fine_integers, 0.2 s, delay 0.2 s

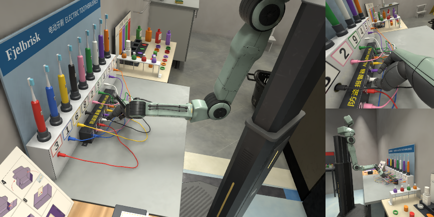R 501 332 65, 54 46 -70, 51 -84 -17, 9, tips 20 36 148, 21 76 150, 8 52 89, -13 48 80. Base. Camera -314 815 844, 55 -58 -60, -66 -75 11
50098,33239,6469,-25428,-6154,-9691,872,1968,3633,14842,2067,7609,15002,822,5220,8905,-1328,4837,7967,0,0,0

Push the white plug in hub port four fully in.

51266,34313,3691,-25436,-6166,-9675,740,1899,3705,14892,2052,7597,15001,817,5215,8893,-1327,4840,8027,4,1,-1
